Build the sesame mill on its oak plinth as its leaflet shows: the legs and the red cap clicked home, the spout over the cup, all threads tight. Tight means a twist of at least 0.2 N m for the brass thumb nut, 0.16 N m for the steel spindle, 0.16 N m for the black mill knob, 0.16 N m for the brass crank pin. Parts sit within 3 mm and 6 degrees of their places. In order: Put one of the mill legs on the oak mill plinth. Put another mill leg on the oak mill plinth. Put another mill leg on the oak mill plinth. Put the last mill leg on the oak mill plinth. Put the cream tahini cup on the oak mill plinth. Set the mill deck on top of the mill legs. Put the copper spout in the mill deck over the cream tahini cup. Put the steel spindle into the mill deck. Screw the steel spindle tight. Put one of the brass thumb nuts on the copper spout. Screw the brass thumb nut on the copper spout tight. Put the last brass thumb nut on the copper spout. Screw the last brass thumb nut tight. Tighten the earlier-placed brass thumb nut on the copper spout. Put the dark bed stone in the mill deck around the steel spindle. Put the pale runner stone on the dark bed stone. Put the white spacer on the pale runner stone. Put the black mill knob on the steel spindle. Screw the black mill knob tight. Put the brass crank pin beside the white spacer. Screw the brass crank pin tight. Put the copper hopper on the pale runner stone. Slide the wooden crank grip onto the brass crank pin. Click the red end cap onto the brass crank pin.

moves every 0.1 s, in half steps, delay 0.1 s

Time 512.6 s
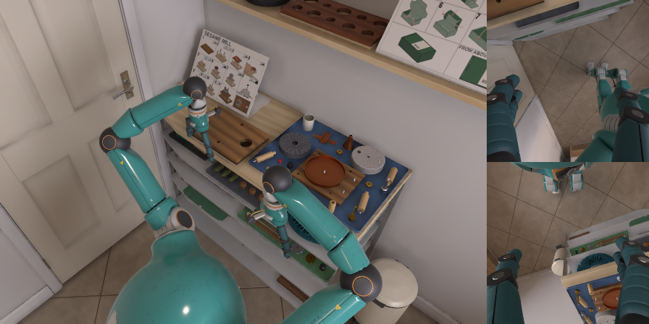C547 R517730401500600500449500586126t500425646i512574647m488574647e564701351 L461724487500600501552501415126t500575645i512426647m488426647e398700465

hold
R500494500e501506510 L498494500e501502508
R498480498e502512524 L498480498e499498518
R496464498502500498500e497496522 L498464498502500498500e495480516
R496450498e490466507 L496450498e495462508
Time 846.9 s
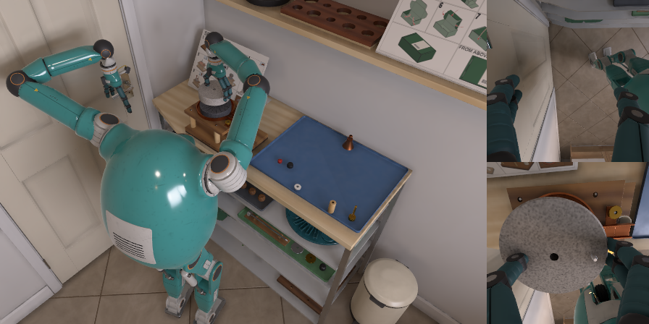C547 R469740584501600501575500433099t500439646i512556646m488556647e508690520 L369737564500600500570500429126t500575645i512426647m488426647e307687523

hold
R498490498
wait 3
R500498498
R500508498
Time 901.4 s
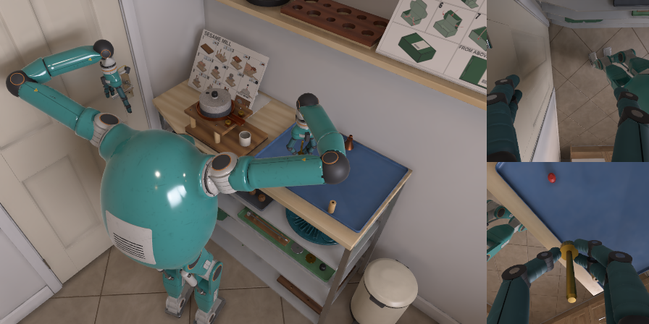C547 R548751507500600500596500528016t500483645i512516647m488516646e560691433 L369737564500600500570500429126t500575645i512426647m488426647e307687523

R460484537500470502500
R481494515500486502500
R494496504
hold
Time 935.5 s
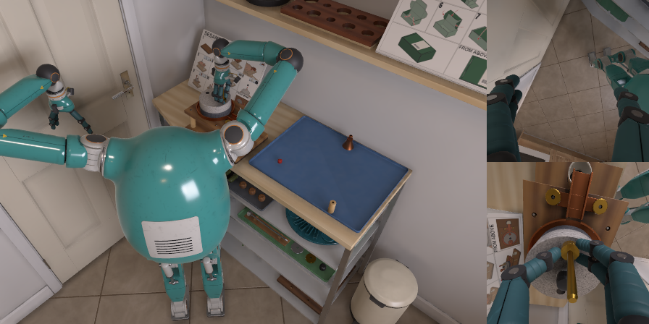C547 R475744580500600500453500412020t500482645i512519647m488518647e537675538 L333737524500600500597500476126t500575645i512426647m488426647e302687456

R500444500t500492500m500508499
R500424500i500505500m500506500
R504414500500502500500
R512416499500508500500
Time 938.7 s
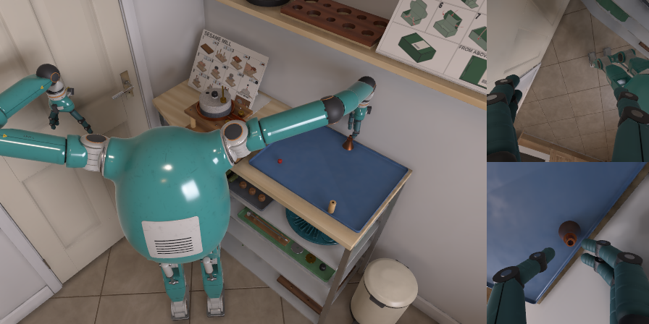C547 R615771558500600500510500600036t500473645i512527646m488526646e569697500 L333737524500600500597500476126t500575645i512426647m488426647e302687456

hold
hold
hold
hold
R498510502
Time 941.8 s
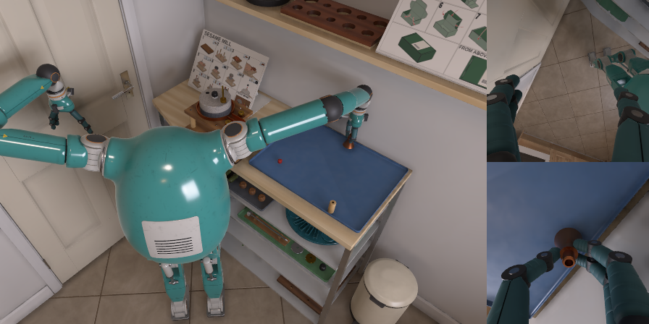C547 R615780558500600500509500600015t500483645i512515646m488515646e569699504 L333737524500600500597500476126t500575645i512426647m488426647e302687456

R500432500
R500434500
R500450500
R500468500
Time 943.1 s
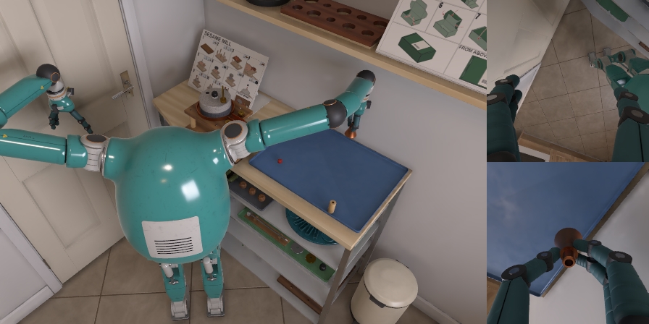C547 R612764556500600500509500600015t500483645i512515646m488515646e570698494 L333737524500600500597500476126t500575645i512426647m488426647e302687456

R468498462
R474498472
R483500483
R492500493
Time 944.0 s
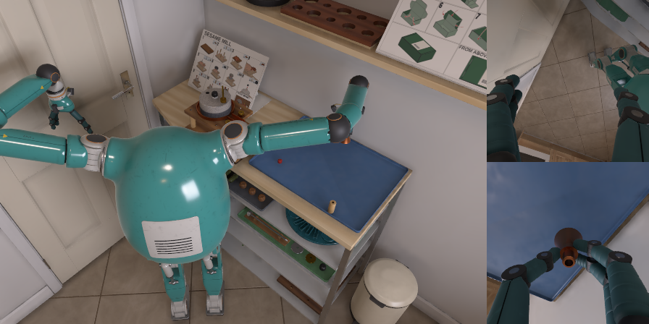C547 R604764547500600500510500600015t500483645i512515646m488515646e571699480 L333737524500600500597500476126t500575645i512426647m488426647e302687456

B498502473
B497503459
B496503447
B495504437
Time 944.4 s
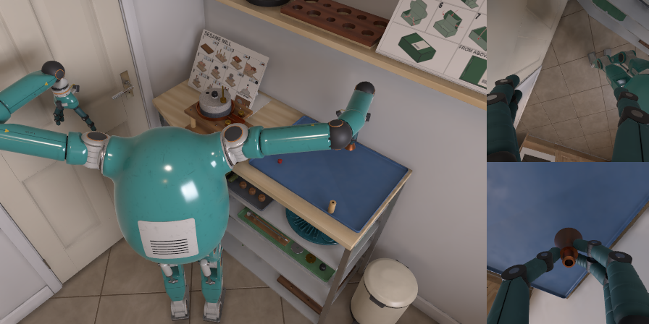C547 R609764534500600500517500599015t500483645i512515646m488515646e571699470 L337737530500600500595500469126t500575645i512426647m488426647e301687465

B495505430
B495505426
B495505425
R500500500 B495505427
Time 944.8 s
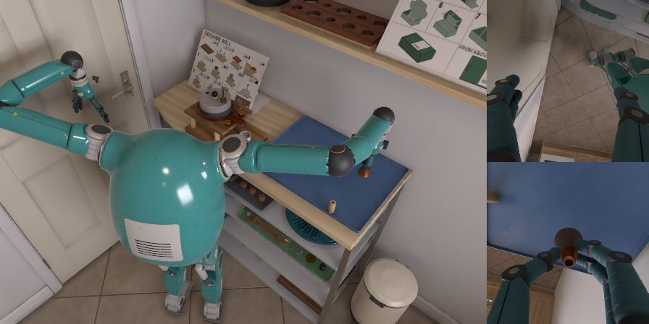C547 R616764495500600500536500593015t500483645i512515646m488515646e566699440 L349737546500600500587500451126t500575645i512426647m488426647e300687490

B495505432
B495504440
B496503450
B497502462
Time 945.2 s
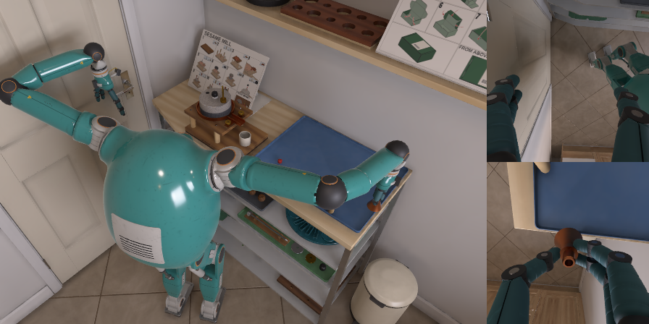C547 R615764456500600500554500584015t500483645i512515646m488515646e555699411 L364737560500600500575500434126t500575645i512426647m488426647e305687514

B498502476
hold
hold
hold
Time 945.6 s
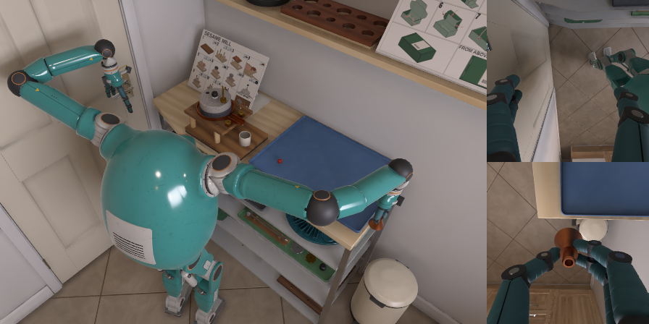C547 R613764440500600500561500579015t500483645i512515646m488515646e549699401 L370737564500600500570500428126t500575645i512426647m488426647e308687524

hold
hold
hold
R487494511506498502500 L516496499500500494500t500496500i500504500m500504500
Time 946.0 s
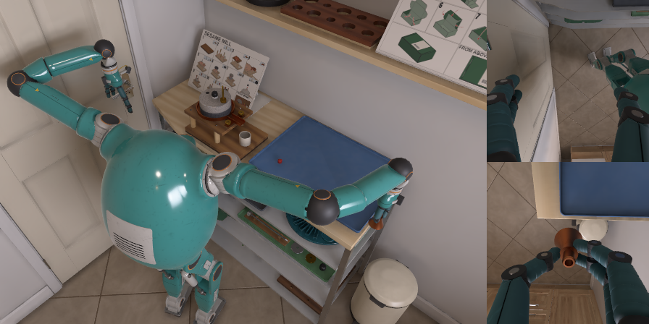C547 R613764441500600500561500579015t500483645i512515646m488515646e549699402 L370737564500600500570500429126t500575645i512426647m488426647e308687523

R474488526514494505500 L538492496497502488500t500488500i500512500m500512500
R453480543525490508500 L566488494495504478500t500488500i500512500m500512500
R434472562535486514500 L592484492492506470500t500490500i500511500m500511500
R420468573541486517500e478524467 L608480491490508467500t500493500i500511500m500511500
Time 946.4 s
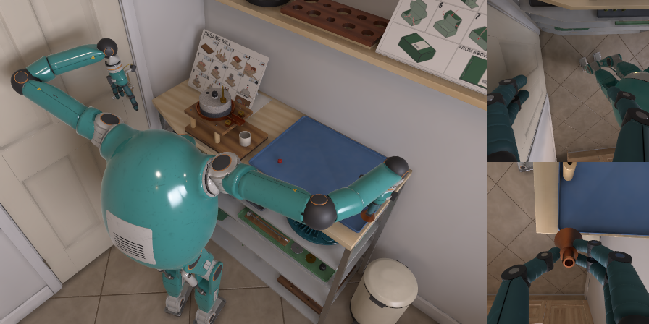C547 R605761448495599513557492582015t500483645i512515646m488515646e547700398 L381735563512599497568490427109t500564646i512437647m488437647e309688527

R417466577543484519500e480530471 L614478489488508465500t500494500i500511500m500511500
R415466578543482519500e485522477 L616478489486506463500t500494500i500511500m500511500
R417466579543482521500e487496487 L616478491484506463500t500494500i500511500m500511500
R417466579544484523500e490484493 L614478491484506463500t500493500i500510500m500510500
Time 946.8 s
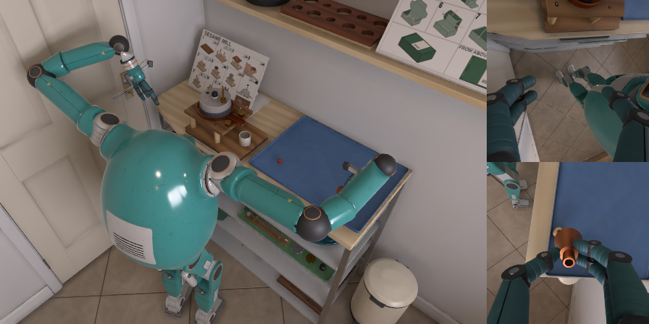C547 R587753465479589541549473583015t500483645i512515646m488515646e543705393 L406730561536592487558467426090t500556646i512450647m488450647e315693542

R415468580542484525500e496488498 L616482491482506465500t500492500i500504500m500504500
R415466582542484527500e502502502 L616480491482506465500t500492500i500504500m500504500
R417468581540484530500t500513495i500491497m500491497e510512507 L616480491482508465500i500500499m500500499
R417468581540482530500e517518513 L616482491480508467500t500500499i500504500m500504500
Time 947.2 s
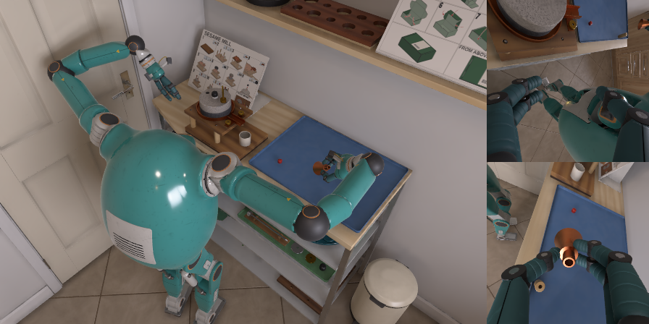C547 R568746483459568561546458578015t500483645i512515646m488515646e541703391 L431725558557578473543444429074t500548646i512457647m488457647e326698557

R417466581540482530500e519516517 L618478491478506467500t500500499i500501500m500501500
R415468582538484532500e526500530 L618480493478506467500t500497499
R415470584536484534500 L616482493476506469500t500496500i500502500m500502500
R415468584534484534500e537480554 L616480493476506469500t500491500i500507500m500507500
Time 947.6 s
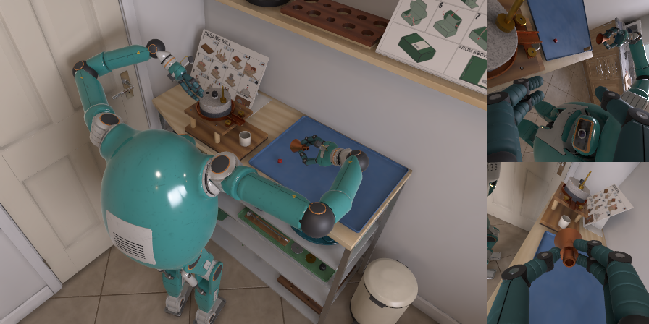C547 R550738500439538569547447571015t500483645i512516646m488515646e546705396 L457721556571557458524425438071t500546645i512458647m488458647e342707570

R417470583534484534500e543466573 L618484491474506472500t500498500i500499500m500499500
R417472583532484534500e546462593 L613486487474504474500i500498500m500498500
R417472585530484536500e547472609 L607490483479504477500t500502500
R417470581530486536500 L593498474485502483500
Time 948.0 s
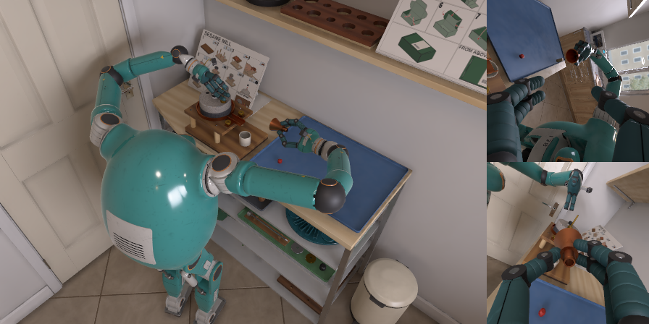C547 R531731518425505566552443564015t500483645i512516646m488515646e554699411 L482717553577534446506412453066t500542645i512459647m488459647e363718578

R424474573526486534500 L578510467491500491500
R443482554520490527500 L552514471e544502501
R464486536513494517500 L531508480
R481492517 L513504491
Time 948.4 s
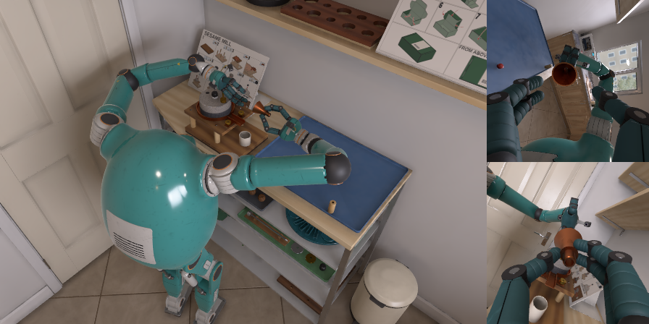C547 R517725532421477557559445559015t500483645i512516646m488515646e562697434 L497718546579526444500409458067t500543645i512458647m488458647e378723580

hold
hold
hold
L506504496
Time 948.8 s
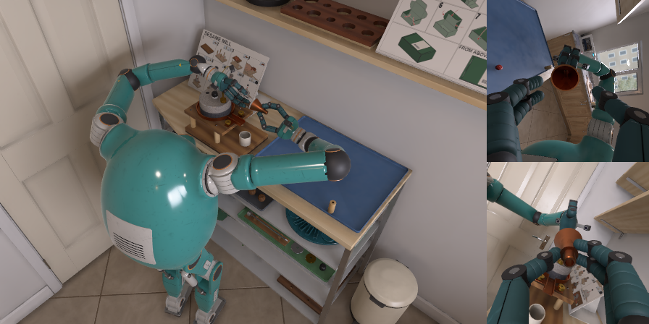C547 R516725533421475556559445559015t500483645i512516646m488515646e563697438 L498718546579526444500409458067t500543645i512458647m488458647e380722580

L514506493500500498500
L523510486498500498500
L531514482498500498500
L535514478
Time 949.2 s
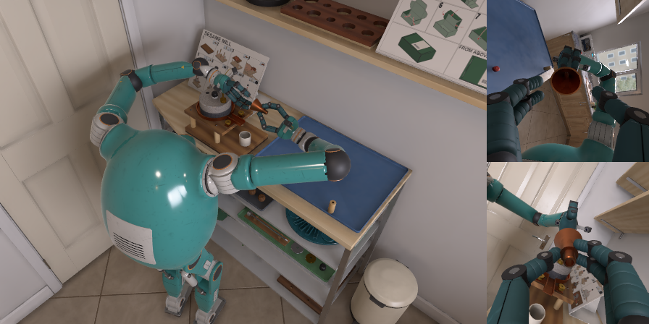C547 R516725533421475556559445559015t500483645i512516646m488515646e563697438 L501720544579525444499409459067t500543645i512458647m488458647e382723580

L531512478
L523508483
L515504489
hold
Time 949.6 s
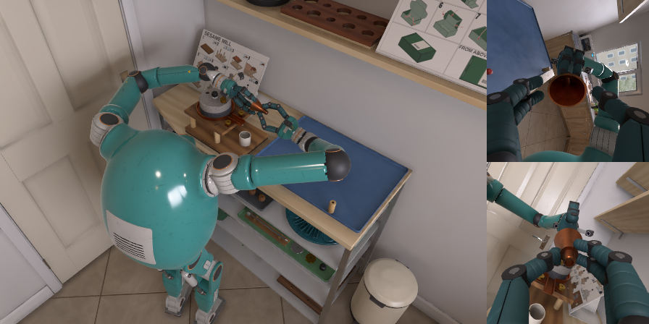C547 R516725533421475556559445559015t500483645i512516646m488515646e563697438 L507722539579524444499409459067t500543645i512458647m488458647e388724579

hold
hold
Lt500495500i500505500m500505500
hold
Lt500495500i500505500m500505500
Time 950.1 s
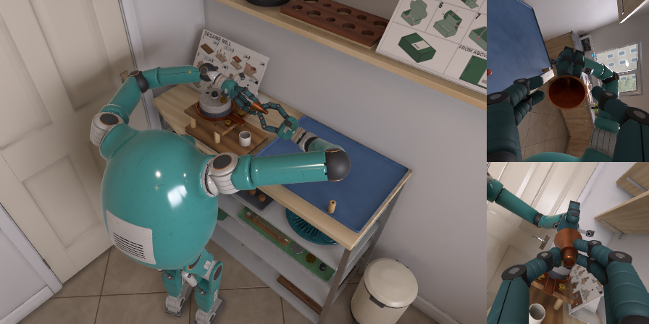C547 R516725533421475556559445559015t500483645i512516646m488515646e563697438 L508722539579524444499409459064t500541645i512460647m488460647e389724579

Lt500495500i500505500m500505500
Lt500495500i500505500m500505500
Lt500495500i500505500m500505500
Lt500495500i500505500m500505500
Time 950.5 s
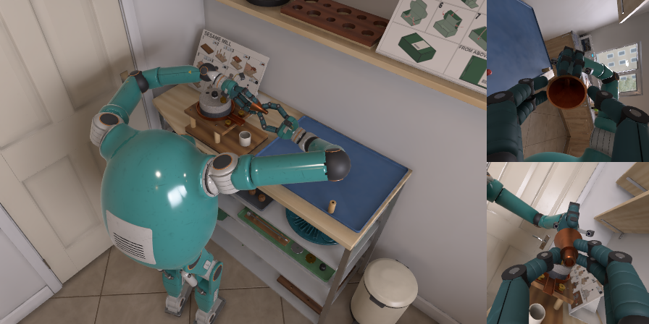C547 R516725533421475556559445559015t500483645i512516646m488515646e563697438 L508722539579524444499409459052t500535645i512466647m488466647e389724579

Lt500495500i500505500m500505500
Lt500495500i500505500m500505500
Lt500495500i500505500m500505500
Lt500495500i500505500m500505500
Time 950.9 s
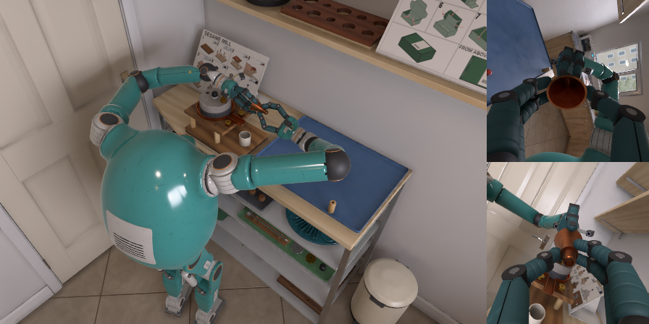C547 R516725533421475556559445559015t500483645i512516646m488515646e563697438 L508722539579524444499409459042t500530645i512471647m488471647e389724579

Lt500499500i500501500m500505500
Lt500501500m500502500
Lt500496499i500504499m500503499
Lt500491498i500507498m500505498
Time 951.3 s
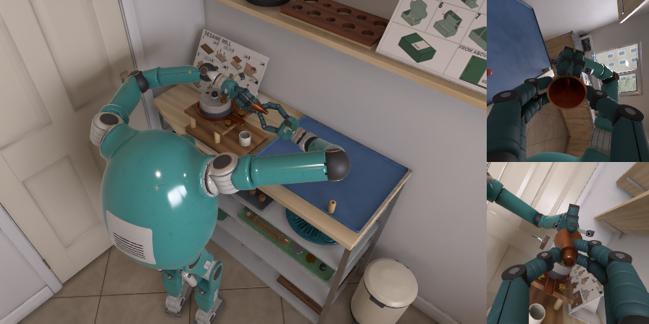C547 R516725533421475556559445559015t500483645i512516646m488515646e563697438 L508722539579524444499409459039t500529646i512472647m488474647e389724579

Lt500492499i500505499m500503499
L500500500t500493498i500506499m500504499
Lt500493498m500505499
hold
Li500507498
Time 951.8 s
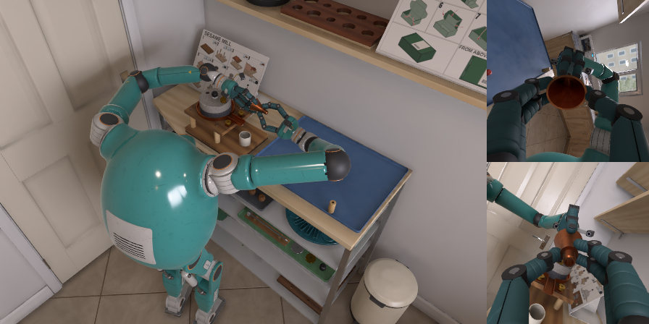C547 R516725533421475556559445559015t500483645i512516646m488515646e563697438 L508722539579524444499409459036t500527645i512473647m488474646e389724579

hold
Rt500507498i500495499m500495499
R502500498t500499500i500499500m500499500
R504500498t500498500i500501500m500501500
R504500498t500497500i500503500m500503500
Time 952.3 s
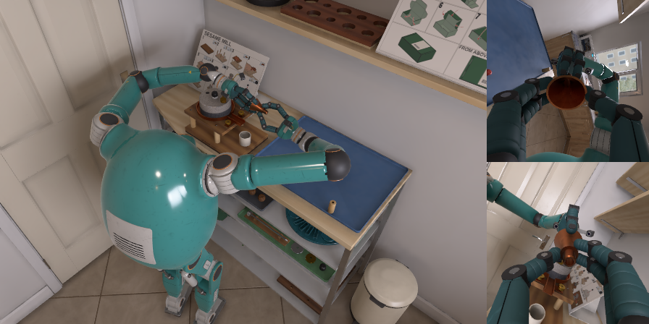C547 R516725533421475556559445559017t500482645i512516647m488516647e563697438 L508722539579524444499409459036t500527645i512473646m488474646e389724579

R508502495t500497500i500504500m500504500
R515506489t500493500i500508500m500509500 Lt500493498m500506498
R527510480
R540514471t500496500 Lt500492498i500507499
